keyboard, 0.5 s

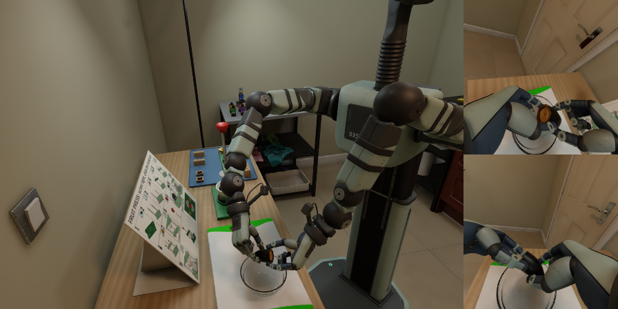R 34 564 520, 53 82 -22, -41 2 -91, 12, tips 12 23 105, 12 58 106, 6 37 53, -8 37 47. L 61 559 508, -90 30 32, 10 -57 82, 16, tips 13 -19 105, 13 -59 106, 6 -37 62, -8 -34 55. Base. Camera 1529, -3 45 89, 100 7 0

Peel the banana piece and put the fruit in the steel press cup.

R> x12 L> x16 thumb 0 -7 -2 index 1 5 -2 middle 0 0 -3 ring 0 0 -3
